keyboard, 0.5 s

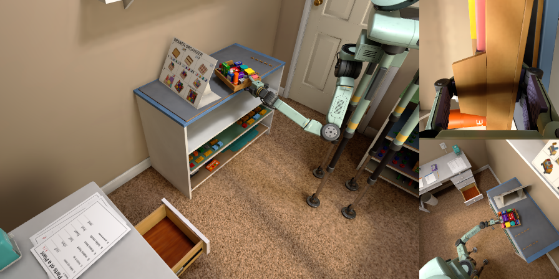R 227 863 1448, -52 2 85, 1 100 -2, 58. Base. Camera 1695, 0 69 72, 100 -1 0

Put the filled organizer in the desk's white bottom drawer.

> d44 r2 w69 e9 x11
